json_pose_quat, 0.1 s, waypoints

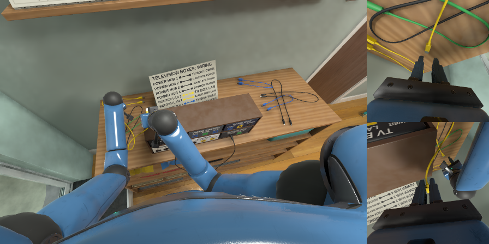R 469 74 228, 62 31 -72, -19 95 24, 13. L 633 278 65, 34 28 -90, -64 76 0, 24. Base. Camera 97 -12 758, 52 -9 -85, -17 -99 0
{"right": {"position": [0.469, 0.074, 0.228], "rotation": [0.343, -0.049, 0.926, 0.150], "gripper": 0.013}, "left": {"position": [0.633, 0.278, 0.065], "rotation": [0.212, -0.334, 0.915, 0.077], "gripper": 0.024}, "base": [0.000, 0.000, 0.000]}

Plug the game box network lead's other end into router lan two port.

{"right": {"gripper": 0.000}, "left": {"position": [0.629, 0.271, 0.065], "rotation": [0.214, -0.313, 0.923, 0.072]}}
